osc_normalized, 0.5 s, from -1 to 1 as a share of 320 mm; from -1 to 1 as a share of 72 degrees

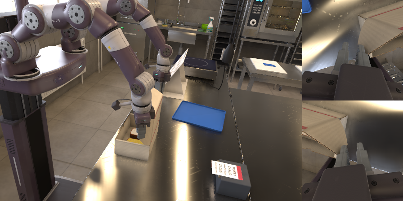R 534 -187 189, 0 20 -98, 42 -89 -18, 19. L 533 177 188, 0 -19 -98, -42 -89 18, 19. Base. Camera 683 -878 691, -15 88 -46, 97 22 9

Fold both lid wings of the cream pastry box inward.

[-0.055, 0.140, -0.007, 0.009, -0.044, 0.210, 0.57, -0.054, -0.137, -0.007, -0.009, -0.046, -0.208, 0.58, 0.000, 0.000, 0.000]
